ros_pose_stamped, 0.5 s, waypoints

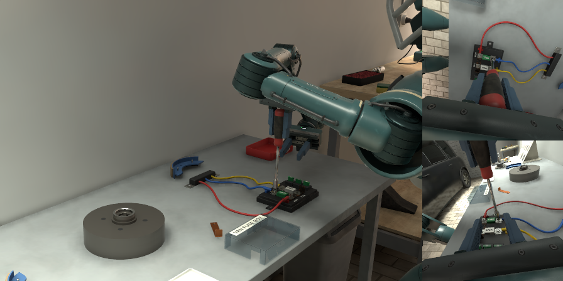R 435 -61 117, -14 95 -29, 99 15 0, 42. L 428 29 207, 0 1 -100, 100 -5 0, 33. Base. Camera -286 1294 652, 57 -76 -31, -80 -60 2
right_pose: {position: {x: 0.4354, y: -0.0614, z: 0.1169}, orientation: {x: -0.524, y: -0.609, z: -0.390, w: 0.450}}
right_gripper: {position: 0.0419}
left_pose: {position: {x: 0.4284, y: 0.0295, z: 0.2070}, orientation: {x: -0.725, y: -0.688, z: -0.003, w: 0.002}}
left_gripper: {position: 0.0326}
base: {forward: 0.0000, left: 0.0000, turn_left: 0.000}

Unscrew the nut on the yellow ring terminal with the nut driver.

right_pose: {position: {x: 0.4354, y: -0.0614, z: 0.1167}, orientation: {x: -0.524, y: -0.609, z: -0.390, w: 0.450}}
left_pose: {position: {x: 0.4321, y: 0.0276, z: 0.2206}, orientation: {x: -0.852, y: -0.523, z: 0.011, w: 0.006}}
left_gripper: {position: 0.0003}
base: {forward: 0.0000, left: 0.0003, turn_left: 0.000}
